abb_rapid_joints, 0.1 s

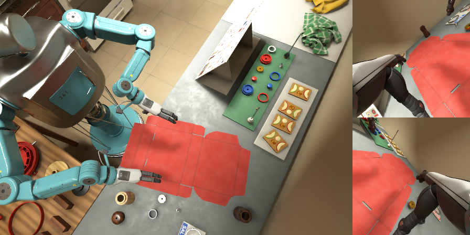R joints 83 41 -78 90 56 -48 32, 632 -152 114, 18 9 -98, 89 41 20, 96, tips 15 -36 106, 21 130 107, 4 130 108. L joints 80 30 -79 111 28 -93 83, 552 106 116, 20 3 -98, -97 -15 -20, 96, tips 16 36 106, 21 -130 107, 4 -130 108. Torso joints 314. Base. Camera 863 -93 984, -26 25 -93, 85 52 -10
T_ROB_R: MoveAbsJ [82.7,40.8,-78.4,90.4,56.2,-48.2,32.1], vmax, fine, tool0;
T_ROB_R: g_MoveTo 96.0;
T_ROB_R: Set_thumb [15.0,-36.1,106.3];
T_ROB_R: Set_index [21.1,129.9,106.9];
T_ROB_R: Set_middle [3.9,130.3,108.0];
T_ROB_L: MoveAbsJ [79.9,29.7,-79.3,110.7,28.2,-92.9,83.3], vmax, fine, tool0;
T_ROB_L: g_MoveTo 96.0;
T_ROB_L: Set_thumb [15.6,36.2,106.0];
T_ROB_L: Set_index [21.1,-129.6,106.9];
T_ROB_L: Set_middle [4.0,-130.1,108.0];
Set_torso [314.1];
Set_base [0.0,0.0,0.0];

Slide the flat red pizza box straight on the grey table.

T_ROB_R: MoveAbsJ [80.4,41.1,-72.8,92.8,54.4,-51.9,31.1], vmax, fine, tool0;
T_ROB_R: Set_thumb [15.0,-36.2,106.2];
T_ROB_R: Set_index [21.1,129.4,107.5];
T_ROB_R: Set_middle [3.9,130.7,107.7];
T_ROB_L: MoveAbsJ [76.4,29.0,-73.4,112.6,25.3,-96.6,79.6], vmax, fine, tool0;
T_ROB_L: Set_thumb [15.5,36.1,106.0];
T_ROB_L: Set_index [21.0,-129.4,106.9];
T_ROB_L: Set_middle [4.1,-129.5,108.3];
Set_torso [288.7];
Set_base [0.0,0.1,0.0];
